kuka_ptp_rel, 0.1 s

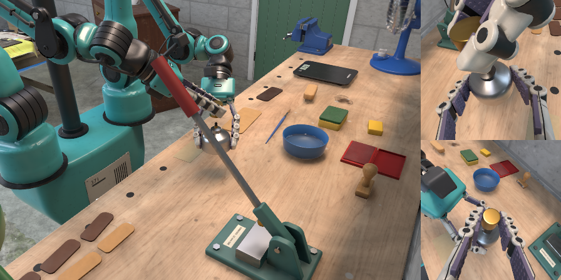R joints -15 -17 117 35 48 134, 447 47 187, 53 59 -61, 74 -67 0, 28. L joints 8 4 143 52 73 102, 453 46 96, 41 -70 -58, -87 -50 -1, 69. Torso joints 86. Camera 830 -560 554, -46 71 -54, 84 54 0

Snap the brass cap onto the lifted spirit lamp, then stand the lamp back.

R: PTP_REL {A1 0.01, A2 0.68, A3 1.44, A4 0.01, A5 0.00, A6 -0.01}
R: GRIP(0.0)
L: GRIP(59.5)
